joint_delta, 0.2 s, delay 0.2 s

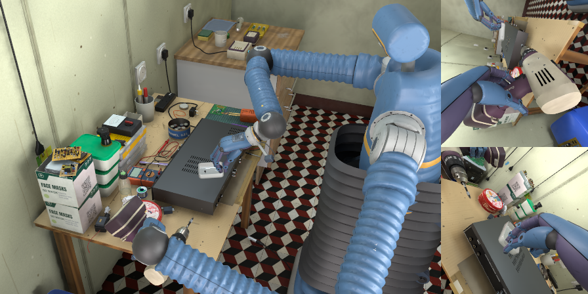R joints 96 6 -91 119 34 -97 85, 560 243 142, 28 -4 -96, 89 37 25, 0, tips 15 34 144, 23 49 142, 6 50 143, -9 36 57. L joints 19 66 8 95 109 -77 -95, 676 635 117, 52 -9 -85, -1 99 -11, 36, tips 10 -16 145, 24 -71 141, 6 -63 142, -9 -69 137. Torso joints 223. Camera 235 1358 1071, 24 -78 -59, -95 -31 3

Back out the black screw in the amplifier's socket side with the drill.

R483637514575504664354499t500508499i500496499m500495498r500500500 L502501501497507495504485t502471498i498519493m500509496r499506498
